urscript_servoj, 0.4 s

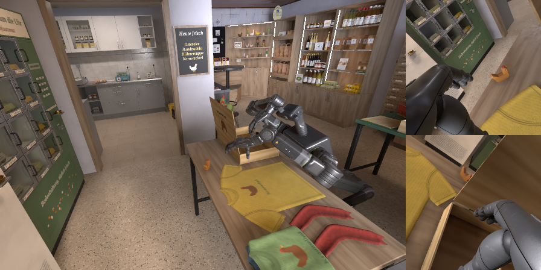R joints 148 17 -64 103 -86 115 -93, 437 -15 1013, -1 0 -100, 100 0 -1, 96, tips 15 -12 123, 21 106 124, 4 106 125, -13 107 122, -28 104 102. L joints 142 51 -84 86 103 -66 13, 649 205 998, 18 -23 -96, -85 46 -27, 96, tips 15 12 123, 21 -106 124, 4 -106 125, -13 -107 122, -28 -104 102. Torso joints 55. Base. Camera 916 1099 1543, -8 -91 -42, -99 11 -6
servoj([2.5891, 0.2964, -1.1142, 1.8019, -1.4990, 2.0150, -1.6310]) # right
rq_move(0) # right
set_thumb([0.015, -0.012, 0.123]) # right
set_index([0.021, 0.106, 0.124]) # right
set_middle([0.004, 0.106, 0.125]) # right
set_ring([-0.013, 0.107, 0.122]) # right
set_little([-0.028, 0.104, 0.102]) # right
servoj([2.4788, 0.8848, -1.4576, 1.4939, 1.7911, -1.1558, 0.2287]) # left
rq_move(0) # left
set_thumb([0.015, 0.012, 0.123]) # left
set_index([0.021, -0.106, 0.124]) # left
set_middle([0.004, -0.106, 0.125]) # left
set_ring([-0.013, -0.107, 0.122]) # left
set_little([-0.028, -0.104, 0.102]) # left
set_torso([0.055])
set_base([0.000, 0.000, 0.0000])

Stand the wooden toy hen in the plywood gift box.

servoj([2.5544, 0.8000, -1.6432, 1.4329, 1.8002, -1.1149, 0.2139]) # left
set_base([0.000, 0.000, -0.0003])
